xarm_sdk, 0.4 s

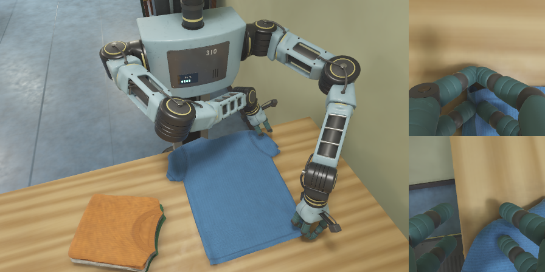R 216 250 839, 7 52 -85, 99 -13 -1, 42, tips 19 -29 132, 19 29 131, -19 29 131, -19 -29 131. L 630 199 830, 37 0 -93, 0 -100 1, 0, tips 19 4 131, 19 -5 133, -19 -8 129, -19 7 128. Base. Camera 711 -173 1567, -57 19 -80, 30 95 1
right.set_servo_cartesian([216.0, 250.0, 838.9, -179.6, -31.8, 82.1])
right.set_gripper_position(317)
right.move_thumb(18.6, -29.3, 131.7)
right.move_index(18.6, 28.6, 131.2)
right.move_middle(-18.6, 28.9, 131.3)
right.move_ring(-18.6, -29.0, 131.2)
left.set_servo_cartesian([629.9, 199.4, 830.2, 179.7, -22.0, 0.3])
left.set_gripper_position(0)
left.move_thumb(18.7, 4.3, 131.0)
left.move_index(18.6, -4.6, 132.6)
left.move_middle(-18.6, -8.5, 128.6)
left.move_ring(-18.6, 6.9, 128.1)
base.move(0.0, 0.0, 0.0)

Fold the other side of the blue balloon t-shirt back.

right.set_servo_cartesian([216.1, 249.8, 824.6, -179.6, -31.8, 82.1])
right.set_gripper_position(319)
right.move_thumb(18.6, -29.3, 130.7)
right.move_index(18.6, 28.9, 131.6)
right.move_middle(-18.6, 29.3, 131.3)
right.move_ring(-18.6, -28.9, 131.2)
left.set_servo_cartesian([629.9, 199.7, 830.3, 179.7, -22.0, 0.3])
left.move_thumb(18.7, -23.1, 112.2)
left.move_index(18.6, 36.0, 97.9)
left.move_middle(-18.6, 24.0, 105.4)
left.move_ring(-18.6, -23.9, 106.1)
base.move(0.2, 0.0, 0.0)
